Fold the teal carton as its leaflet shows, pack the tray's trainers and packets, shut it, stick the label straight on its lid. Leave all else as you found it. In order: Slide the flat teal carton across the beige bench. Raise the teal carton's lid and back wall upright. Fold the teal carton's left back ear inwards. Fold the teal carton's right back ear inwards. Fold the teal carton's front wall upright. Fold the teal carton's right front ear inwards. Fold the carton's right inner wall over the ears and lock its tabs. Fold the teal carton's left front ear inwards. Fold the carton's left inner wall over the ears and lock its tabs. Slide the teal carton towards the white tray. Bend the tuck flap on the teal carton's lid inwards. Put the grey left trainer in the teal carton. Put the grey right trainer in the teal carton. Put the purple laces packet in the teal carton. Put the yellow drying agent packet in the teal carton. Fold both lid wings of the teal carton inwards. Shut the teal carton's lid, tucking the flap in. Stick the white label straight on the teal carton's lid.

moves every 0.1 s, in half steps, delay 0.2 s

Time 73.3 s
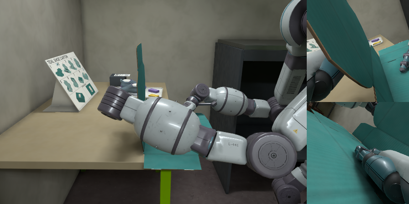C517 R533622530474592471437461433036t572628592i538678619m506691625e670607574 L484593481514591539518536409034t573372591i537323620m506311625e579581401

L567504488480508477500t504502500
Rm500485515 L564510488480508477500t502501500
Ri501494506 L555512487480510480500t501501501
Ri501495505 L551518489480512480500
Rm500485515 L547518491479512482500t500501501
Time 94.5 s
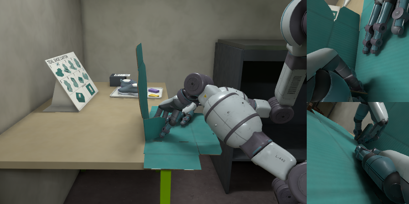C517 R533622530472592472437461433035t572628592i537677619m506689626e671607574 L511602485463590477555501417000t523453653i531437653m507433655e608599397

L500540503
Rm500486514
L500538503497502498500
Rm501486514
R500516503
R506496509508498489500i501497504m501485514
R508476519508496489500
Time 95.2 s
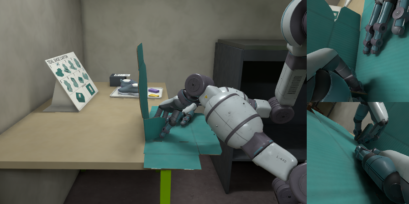C517 R533622530473592472437461433035t572628592i537677619m505690626e671607574 L511602485462590477555502417000t522453653i531438653m507434654e609600397

R506464535508492489500
R501464551507490490500i500501498e469478552
R488472576507486488500i500502497m500494505e455470563
R476484598505482486500i500503497m500507494e439462574
R467490613505480486500m500511490e431454578 L500538503
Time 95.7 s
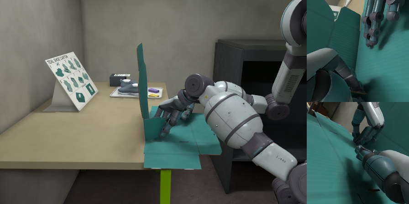C517 R535615538479595475439468428027t572628592i538675622m507676639e665602585 L511602485462590477555502417000t522454653i531438652m507434654e609600397

R467494613505480486500m500512489e431452571
R468492612505480486500i500500499m500507492e431450565
R470492610505480486500i500501498e431448558
R468492609505480486500i500500499e429446551
R466492607505480486500
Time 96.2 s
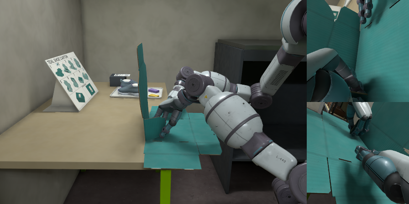C517 R530612563493597477449476417034t572628592i538677620m507688628e651593600 L511602485462590477555502417000t522454653i531439652m507434654e609600397

R463494605504480488500i500499501m500501500
R455494596506480489500
R433498569506480492500
R411500545506480495500
R394502528508480496500
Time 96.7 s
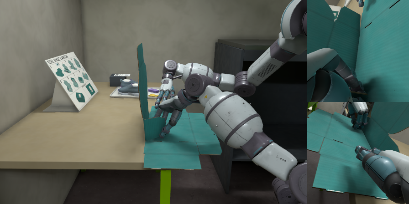C517 R520609592507598481465484408035t572628592i538677619m507690625e626576611 L511602485462590477555502417000t522454653i531439652m507434654e609599397

R389502521508482499500
R392502511507482500500
R400504502507482500500
R421506478506484499500
R446512449506488499500
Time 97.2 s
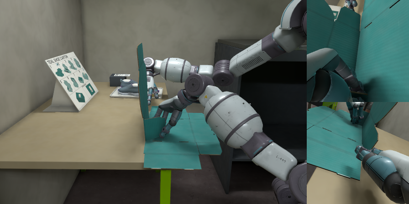C517 R495608598512598486482488402035t572628592i538677619m507690626e591557601 L511602485462590477555502417000t522454653i531439652m507434654e609599397

R469516434504490501500
R489514439
R518510463
R544506491500502500500
R562502507498506499500
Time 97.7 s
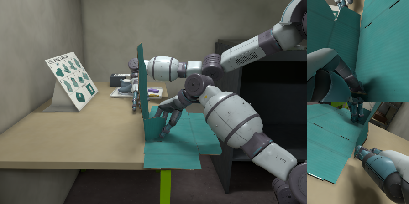C517 R486609586513599490490491401035t572628592i538677619m507690626e585557594 L511602485462590477555502417000t522454653i531439652m507434654e609600397

R566500509498508499500
R566500499498510499500
R564500488498510499500
R563500480498510499500
R559498472498512499500
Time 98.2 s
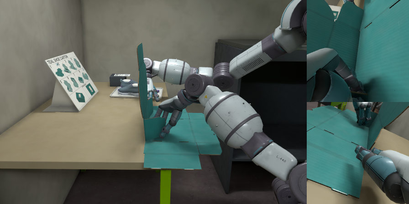C517 R503609586512599490484492402035t572628592i537677619m507690626e606570603 L511602485462590477555502417000t522454653i531439652m507434654e609599397

R557498465498514499500
R553498460497516498500
R547498458498514496500i502500501
R542498454499512494500
R539498452501510496500i502500500
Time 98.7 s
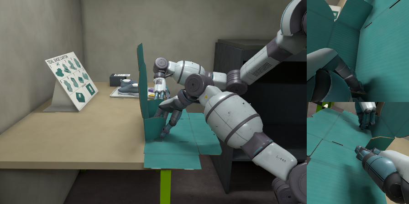C517 R519607577511599488471492405035t572628592i537677620m507690626e625579606 L511602486462590477555502417000t522454653i531439652m507434654e609600397

R536498452501510496500i501499501
R521504453503508500500i500500499m500501499
R502512454505504506500
R484518455505500514500i499501499m501501498
R476520459505500516500m501502497
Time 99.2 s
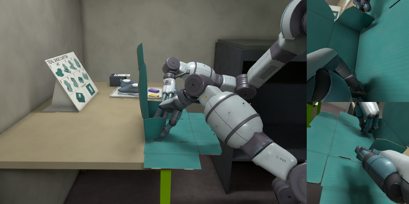C517 R528606565511599490462495408035t572628592i538676620m506690626e634584605 L511602485462590477555502417000t522454653i531439652m507434654e609599397

R471520468507500518500m501501498
R470516477508500519500m500499500
R468514483507498518500
R471514486506498515500m499499501
R480512490504500508500
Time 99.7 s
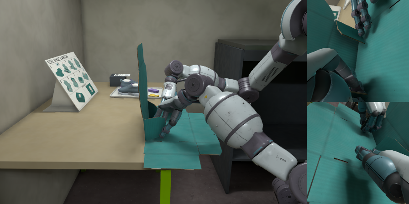C517 R521610556496600496463494407035t572628592i538677620m507690625e635588601 L511602485462590477555502417000t522454653i531439652m507434654e609600397

R488508496502500504500
Rm499500501
hold
Rm499499501
Rm499500500
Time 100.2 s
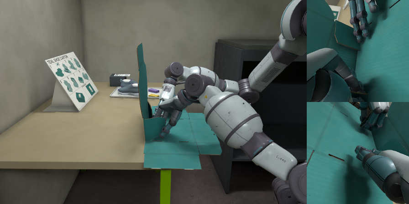C517 R518611555490599498464494407035t572628592i538677620m507689626e634588600 L511602486462590477555502417000t522454653i531439652m507434654e609599397

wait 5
R493506502
Rm498501499
R493506502
R494506501500502500500
hold
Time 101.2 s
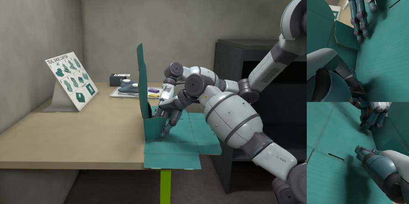C517 R518611555490599498464494407035t572628592i538677620m506690626e634588600 L511602486462590477555502417000t522454653i531439652m507434654e609599397

Rm499500499
R496504502
R505504504500500497500
R533500503499500494500m499500500
R559496502498500493500m499499502
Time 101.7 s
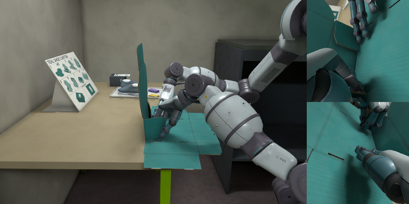C517 R518611555490599498463494407035t572628592i538677620m506690625e635588600 L511602486462590477555502417000t522454653i531439652m507434654e609599397

R574494501496500492500
R574494501496502492500m500500501
R576496499496502492500m501500499e563504513
R579502492492502494500
R586510479488508499500
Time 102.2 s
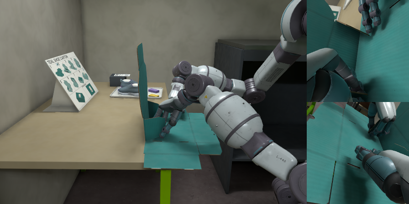C517 R535609555495600496462494407035t572628592i538677620m505689626e650589605 L511602486462590477555502417000t522454653i531439652m507434654e609600397

R593518467485514504500
R599522459484516508500e642524462
R600522458483516510500e649520449
R600522458483514510500e653512440
R600522458483514510500e653502433
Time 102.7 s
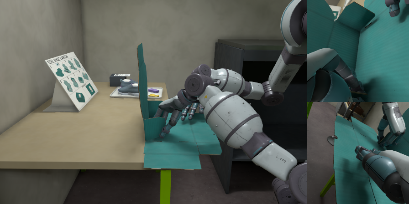C517 R556611549492599486455484412035t572628592i538677620m506689625e674592601 L511602486462590477555502417000t522454653i531439652m507434654e609600397

R600522458483516510500e653494423
R600524458483516510500e652482414
R597524458483516510500e650470408
R587532458484516508500e635464401
R563554457484514508500e601472403
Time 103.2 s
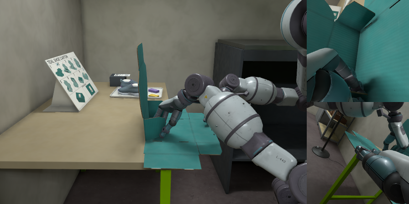C517 R585616536478593472445464424035t572628592i538677620m506689625e722590578 L511602486462590477555502417000t522454653i531439652m507434654e609600397

R533574457487512508500e563488410
R508586456490510507500e530504420
R489580462492508507500e505514436
R466554475494504505500
R450528487494502505500
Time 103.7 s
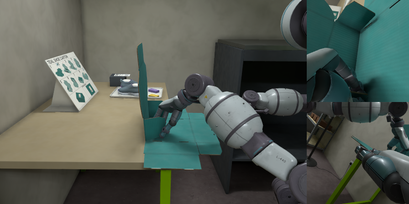C517 R596632524467587464440451436035t572628592i538677620m506689625e738588556 L511602486462590477555502417000t522454653i531439652m507434654e609600397

R439514494
R442506497498500503500
R456490499498500503500
R473476500e481512498
R487460500e494504501
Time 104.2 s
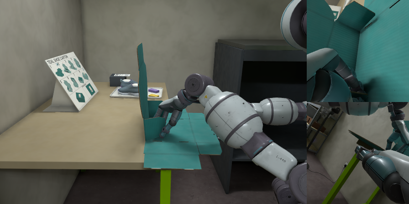C517 R585637521463585461441447439035t572628592i538677620m506689625e728594555 L511602486462590477555502417000t522454653i531439652m507434654e609600397

R494450501e501498506
R493442502502500497500m500501500e496498515
R486436505505500494500e486504522
R478434509509500492500e471510528
R472434511511500488500e453518532
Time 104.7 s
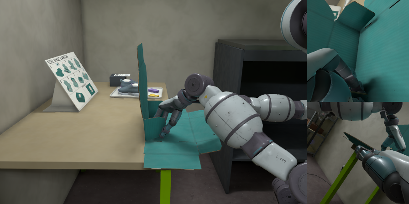C517 R582625521464585462441448439034t572628592i538677620m506687629e725596558 L511602486462590477555502417000t522454653i531439652m507434654e609600397

R467434510514500485500m500504496e433522539
R460436510518500483500e413528545
R452440511519500482500m498508491e391530548
R446448512520500480500m497510488e371528551
R437454510521500478500m496511487e354524550
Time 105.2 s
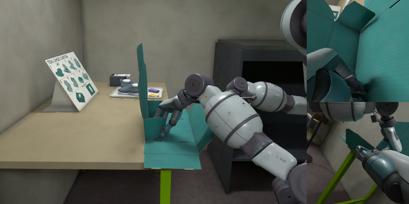C517 R576609524475593475435465433032t572628592i538677620m509683633e706602568 L511602486462590477555502417000t522454653i531439652m507434654e609600397

R433464512522500477500m495508489e346516544
R434476511520502477500m495506492
R441490508518502479500m494503496
R450500507516502482500m494502496
R458508506512502487500m494502497
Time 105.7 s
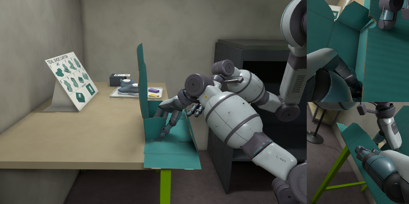C517 R562599527493600493432491428036t572628592i538677620m509692623e670605579 L511602486462590477555502417000t522454653i531439652m507434654e609600397

R466514505507502490500m494502496
R473516502505502494500m494499499
R482518501503504492500m492500499
R484516501m490501498
Rm489497503
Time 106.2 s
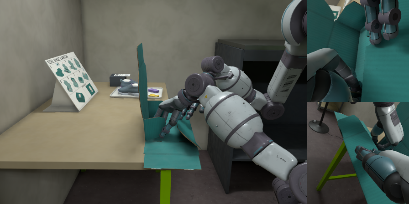C517 R556599528499600500432499426036t572628592i538677620m511691622e661604581 L511602486462590477555502417000t522454653i531439652m507434654e609600397

hold
R487518500m488498502
R483524502m487499501
R480530503m486499501
Rm485499502
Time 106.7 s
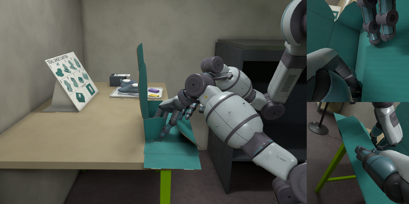C517 R555599528498600499433498426035t572628592i538677620m511690624e662604581 L511602486462590477555502417000t522454653i531438652m507434654e609600397

Rm485498503
Rm484499501
Rm483499501
Rm482499501e470506483
Rm481499501e471518456
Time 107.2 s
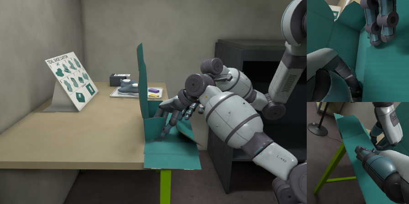C517 R555600528496600498433496425035t572628592i538677620m511690625e663604581 L511602485462590477555502417000t522454653i531438652m507434654e609600397

Rm481499500e469526432
Re469528422
Rm482498500e470524420
Rm482498500e469520419
Rm481498500e469518419
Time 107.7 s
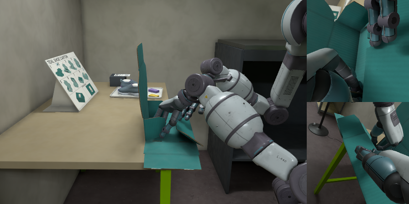C517 R555601528496600498434496425036t572628592i538677620m508691625e662609566 L511602485462590477555502417000t522454653i531438653m507434654e609600397

Rm483498500e467516420
Rm483497501e467514420
Re467510427
Rm484495503
R486518502
